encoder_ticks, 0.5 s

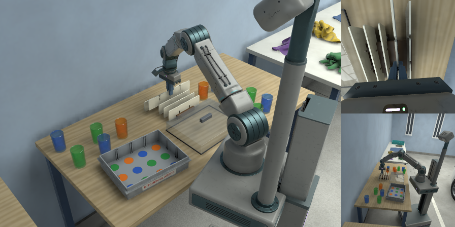R joints 28 54 -11 76 11 51 -114, 578 -349 77, 0 -1 -100, 96 -29 0, 3. Torso joints 599. Base. Camera -216 977 1076, 41 -69 -59, -86 -51 -1
2362,2666,1926,2907,2172,2629,749,3,599,0,0,2048

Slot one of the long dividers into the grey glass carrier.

2317,2530,1921,3000,2150,2668,797,0,599,0,0,2048
